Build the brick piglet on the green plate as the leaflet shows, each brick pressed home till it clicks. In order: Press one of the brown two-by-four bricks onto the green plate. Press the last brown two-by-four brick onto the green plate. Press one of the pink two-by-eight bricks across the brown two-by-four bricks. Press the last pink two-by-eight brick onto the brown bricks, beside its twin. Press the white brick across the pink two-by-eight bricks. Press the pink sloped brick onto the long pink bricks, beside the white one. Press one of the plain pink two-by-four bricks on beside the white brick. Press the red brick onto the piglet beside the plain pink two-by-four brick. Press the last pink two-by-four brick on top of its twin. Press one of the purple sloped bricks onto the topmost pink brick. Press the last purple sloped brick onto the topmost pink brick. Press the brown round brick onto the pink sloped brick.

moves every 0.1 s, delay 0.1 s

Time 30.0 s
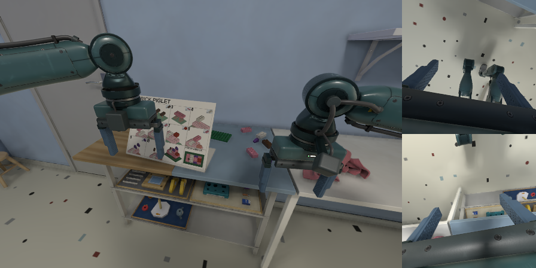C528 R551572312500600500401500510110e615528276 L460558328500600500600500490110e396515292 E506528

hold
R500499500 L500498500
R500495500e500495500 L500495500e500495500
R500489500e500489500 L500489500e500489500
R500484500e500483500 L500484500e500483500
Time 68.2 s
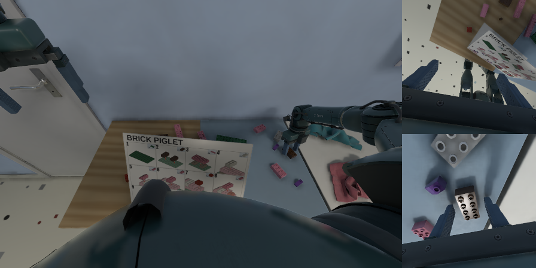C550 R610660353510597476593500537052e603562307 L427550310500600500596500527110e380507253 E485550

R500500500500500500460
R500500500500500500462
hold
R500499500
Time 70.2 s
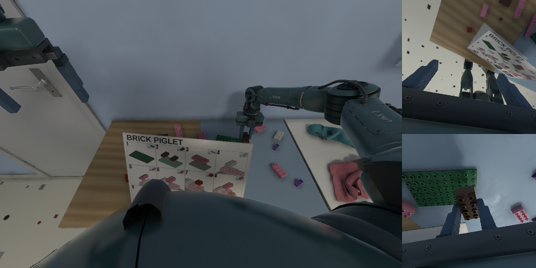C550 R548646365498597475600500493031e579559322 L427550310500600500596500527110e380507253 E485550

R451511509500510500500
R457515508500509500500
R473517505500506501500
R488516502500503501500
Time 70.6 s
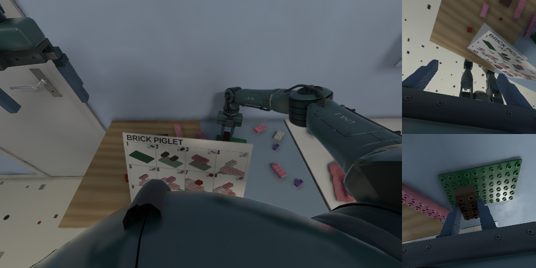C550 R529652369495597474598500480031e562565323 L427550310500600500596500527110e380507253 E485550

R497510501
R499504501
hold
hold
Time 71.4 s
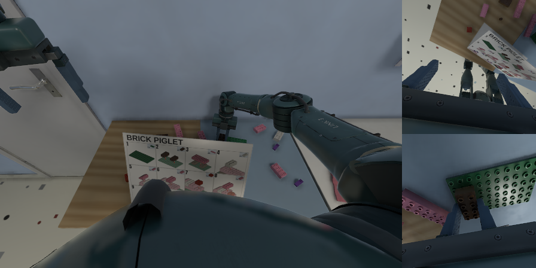C550 R527655369494597475597500477031e558567323 L427550310500600500596500527110e380507253 E485550

hold
R502503500
R504505500
R502505500
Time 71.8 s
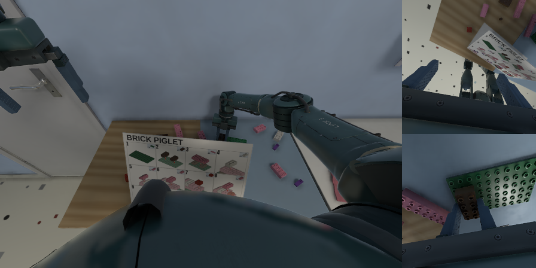C550 R528656369494597475597500477031e558568323 L427550310500600500596500527110e380507253 E485550

R500504499
R499503498
R499504498
R500507499
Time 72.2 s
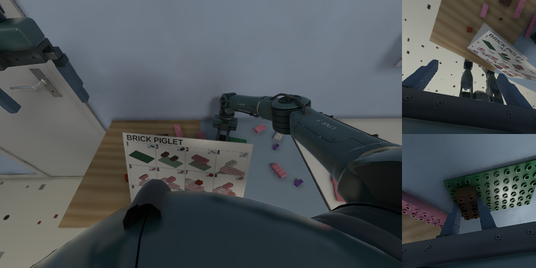C550 R528657369494597475597500477031e558569322 L427550310500600500596500527110e380507253 E485550

R500510500
R500514500
R500518500
R500516500
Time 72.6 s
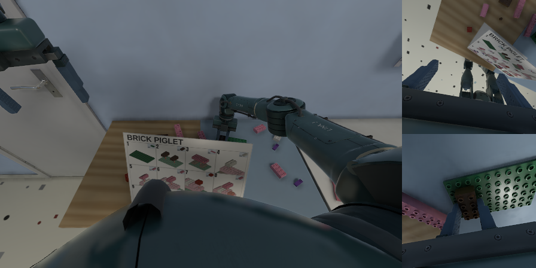C550 R528659370494596474597500477031e553571322 L427550310500600500596500527110e380508254 E485550

hold
R501510498
R501504498
R501503498
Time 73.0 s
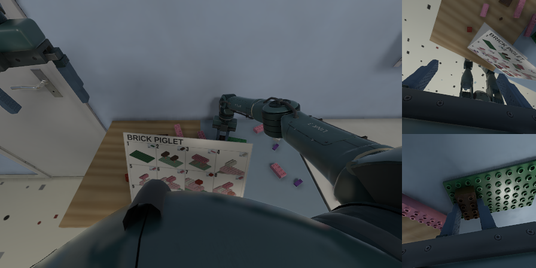C550 R528659370494596474597500477031e555570322 L427550310500600500596500527110e380508254 E485550

hold
hold
hold
R500503500501500500510
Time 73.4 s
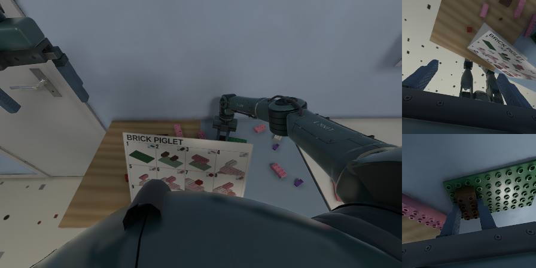C550 R528659369494596474597500477031e556570322 L427550310500600500596500527110e380507253 E485550

hold
hold
hold
R500498501
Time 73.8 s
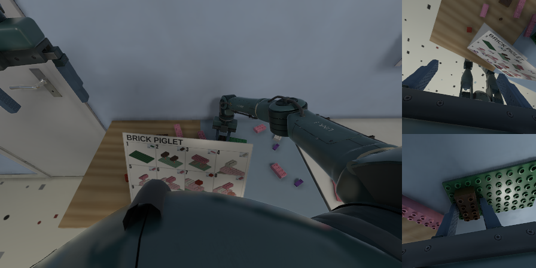C550 R528659369494597475597500477041e556570322 L427550310500600500596500527110e380507253 E485550

R500492501
R500486501500499500500
R499485501501494502500
R498487501503488504515
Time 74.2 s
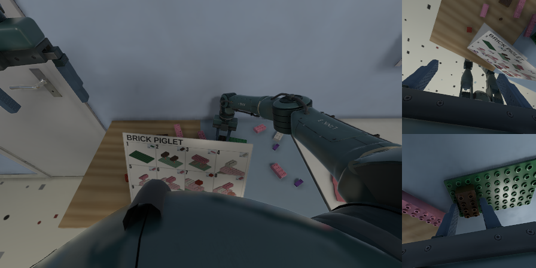C550 R528655369494597475598500479041e560567323 L427550310500600500596500527110e380507253 E485550

R497490502504485506500
R497491503504484506500
R495492504505483506500
R493492505505483506500
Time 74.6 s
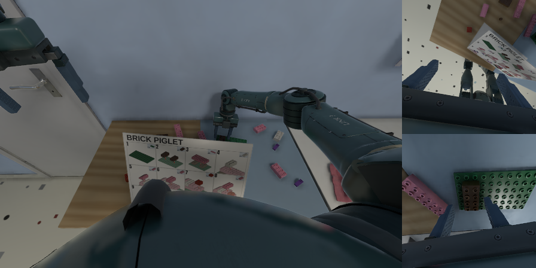C550 R527651370491597479600509501056e566564323 L427550310500600500596500527110e380507253 E485550

R494493505505483505500
R494493505505483505500
R493494505505483505500
R492495505506484505500
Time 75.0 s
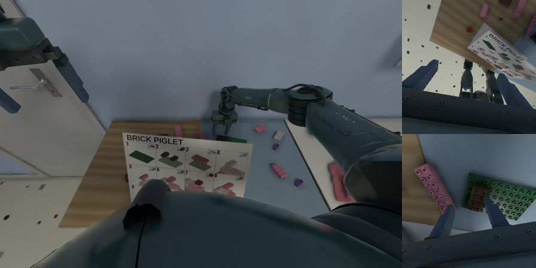C550 R524648372488598484595516528056e567562324 L427550310500600500596500527110e380507253 E485550

R492495505506484505500
R493494506506483504500
R492494506506483504500
R492495506506483504500
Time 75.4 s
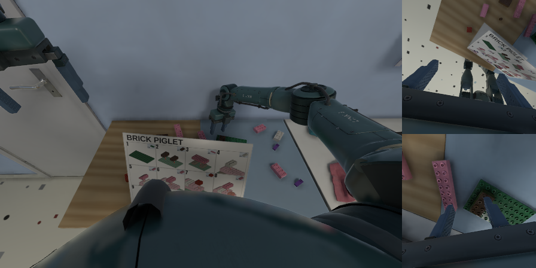C550 R520645375485598490583518552056e568561324 L427550310500600500596500527110e380507253 E485550

R492496506506484504500
R492495506506483503500
R492495505507483503500
R491496506507483503500
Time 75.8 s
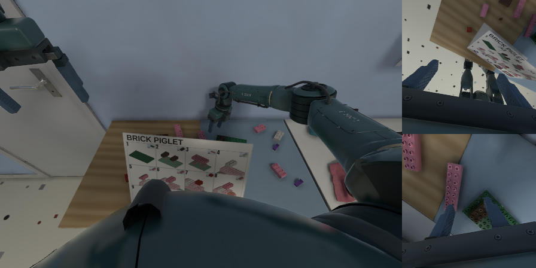C550 R517643377482598494566517573056e568561324 L427550310500600500596500527110e380507253 E485550

R492496506507484503500
R492496506507484503500
R492496506507483502500
R492496506507483502500
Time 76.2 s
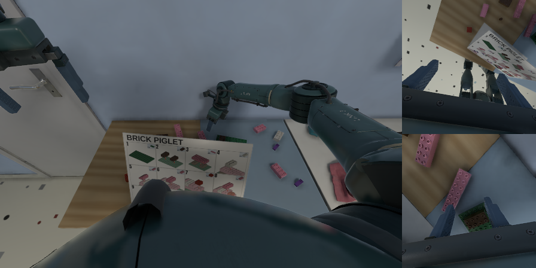C550 R513642380478598500546511588056e567561324 L427550310500600500596500527110e380507253 E485550

R492496506507484502500
R492497505507485502500
R493498504505489501500
R496498503503493500500
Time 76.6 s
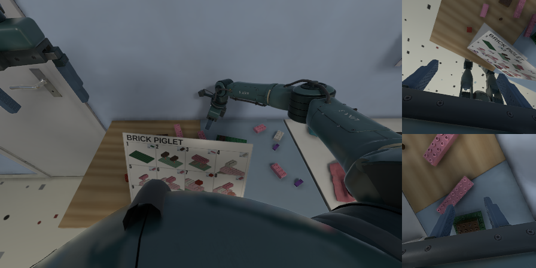C550 R510640382475597504523502597056e566561324 L427550310500600500596500527110e380507253 E485550

R498499502502496500500
hold
hold
hold
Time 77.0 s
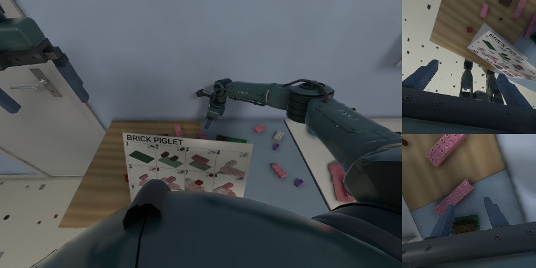C550 R509640383475597505519500598056e566561324 L427550310500600500596500527110e380507253 E485550

hold
B500501503
B500502507
B501503510
B501502507
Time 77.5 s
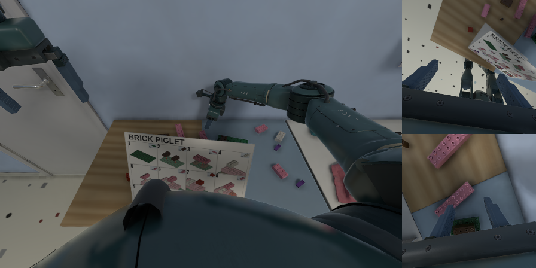C550 R509640383475597505519500598056e566561325 L427550310500600500596500527110e380507253 E485550

R500500500
hold
hold
hold
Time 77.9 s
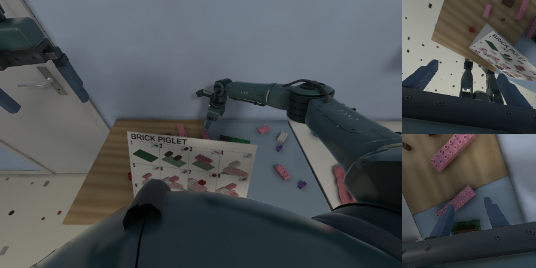C550 R509640383475597505519500598056e566561324 L427550310500600500596500527110e380507253 E485550

hold
hold
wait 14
B500500501
hold
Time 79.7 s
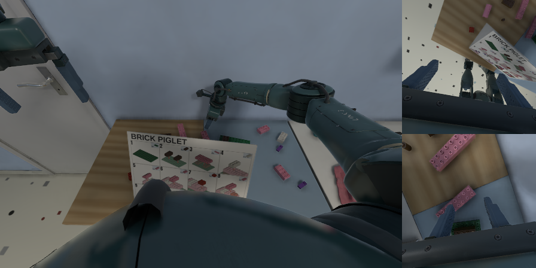C550 R509640383475597505519500598056e566561324 L427550310500600500596500527110e380507253 E485550

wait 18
B500500501
hold
hold
hold
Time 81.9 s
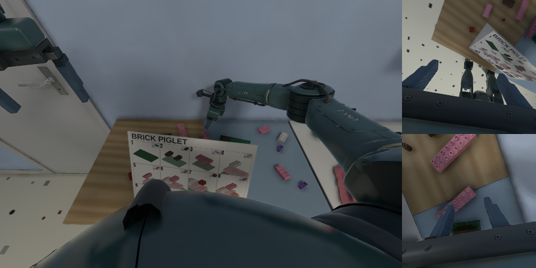C550 R509640383475597505519500598056e566561324 L427550310500600500596500527110e380507253 E485550

hold
hold
hold
hold
hold
hold
hold
hold
hold
hold
hold
hold
hold
hold
hold
hold
B500500501
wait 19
B500500501
hold
hold
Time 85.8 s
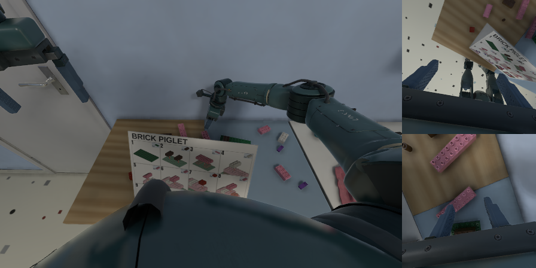C550 R509640383475597505519500598056e566561324 L427550310500600500596500527110e380507253 E485550

hold
hold
hold
hold
hold
hold
hold
hold
hold
hold
hold
hold
hold
hold
hold
hold
hold
B500500501
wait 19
B500500501
hold
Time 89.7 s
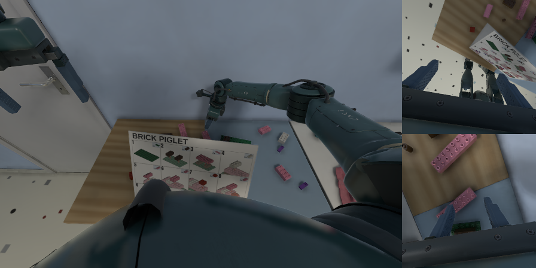C550 R509640383475597505519500598056e566561324 L427550310500600500596500527110e380507253 E485550

hold
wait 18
B500500501
hold
hold
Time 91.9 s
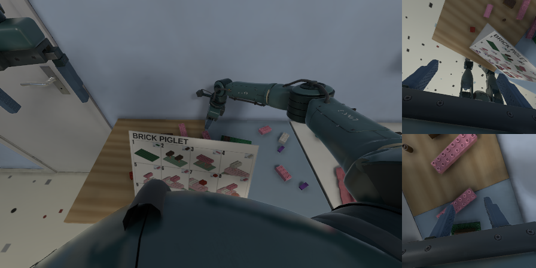C550 R509640383475597505519500598056e566561324 L427550310500600500596500527110e380507253 E485550

hold
hold
hold
hold
hold
hold
hold
hold
hold
hold
hold
hold
hold
hold
hold
hold
hold
B500500501
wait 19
B500501502
hold
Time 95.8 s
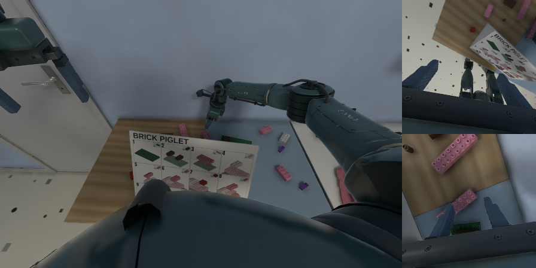C550 R509640383475597505519500598056e566561324 L427550310500600500596500527110e380507253 E485550

hold
hold
hold
hold
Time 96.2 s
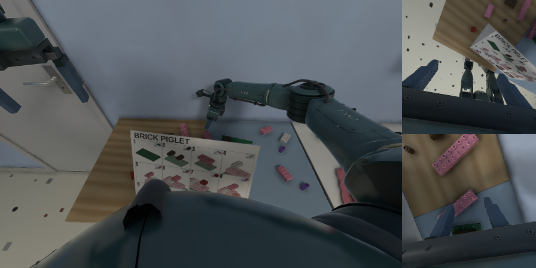C550 R509640383475597505519500598056e566561324 L427550310500600500596500527110e380507253 E485550

hold
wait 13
B499501503
B497507515
B494515533
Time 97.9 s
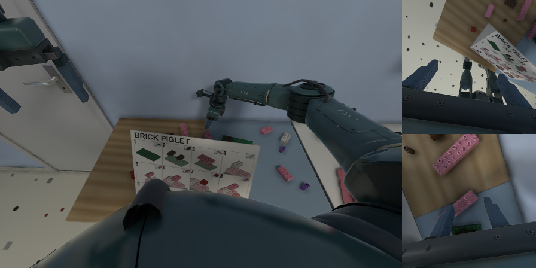C550 R509640383475597505519500598056e565561324 L427550310499600500596501527110e379507253 E485550

B491521549
B490525557
B490525556
B491521547
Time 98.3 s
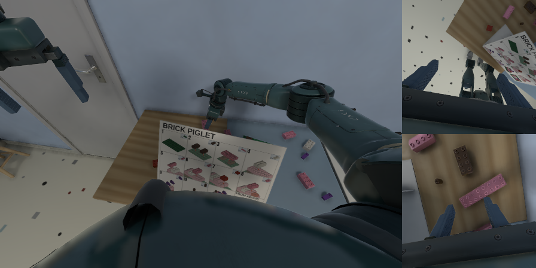C550 R509640383475597505519500598056e566561325 L427550310500600500596500527110e380507253 E485550

B494513532
hold
B502499501
B505497498
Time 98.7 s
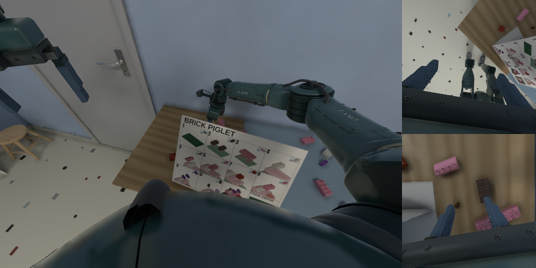C550 R509640383475597505519500598056e566561325 L427550310500600500596500526110e380507253 E485550

B506496500
B505497500
B503499500
hold
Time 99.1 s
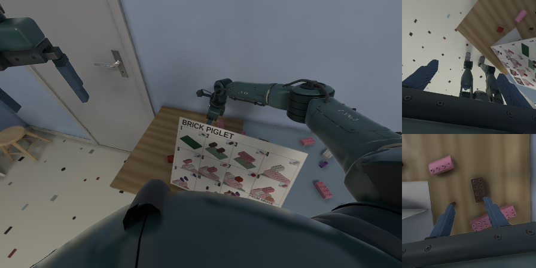C550 R509640383475597505519500598056e566561324 L427550310500600500596500527110e380507253 E485550

hold
hold
hold
hold
hold
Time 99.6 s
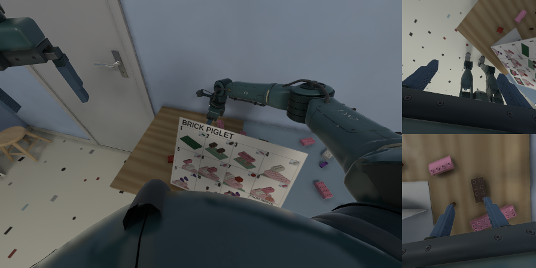C550 R509640383475597505519500598056e566561324 L427550310500600500596500527110e380507253 E485550

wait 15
R500501500 L500501500
R500507500e500507500 L500507500e500507500
R500515500e500515500 L500515500e500515500
R500520500e500520500 L500520500e500520500
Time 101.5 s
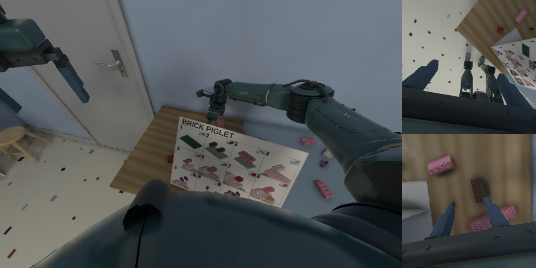C550 R509640383475597505519500598056e566561324 L427550310500600500596500527110e380508253 E485550

R500519500e500520500 L500519500e500520500
R500515500e501516500 L500515500e500516500
R500507500
L500501500
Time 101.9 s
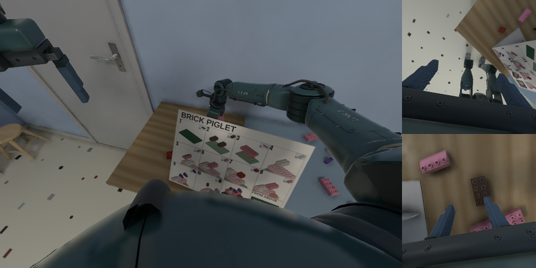C550 R509640383475597505519500598056e566561324 L427550310500600500596500527110e380507253 E485550

hold
hold
hold
R500500501501497499532
R500500501503493498500
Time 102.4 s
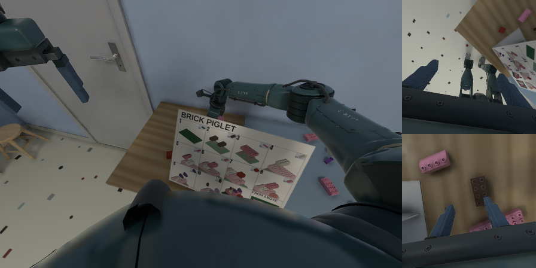C550 R509640383475597505518500598056e566561324 L427550310500600500596500527110e380508253 E485550

R499499502504489497500
R499499503505486496500
R498499504506484496500
R499499504507483495500
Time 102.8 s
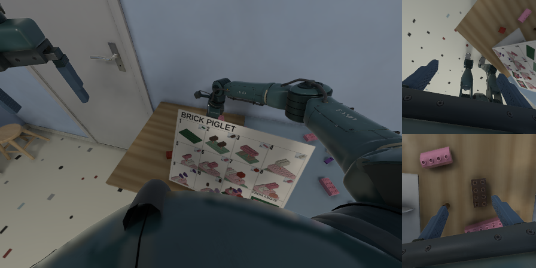C550 R509640384479597507501493600088e564560325 L427550310500600500596500527110e380508253 E485550

R499499504506482495500
R498499503506482495500
R498500503506483494500
R499499503505483494500
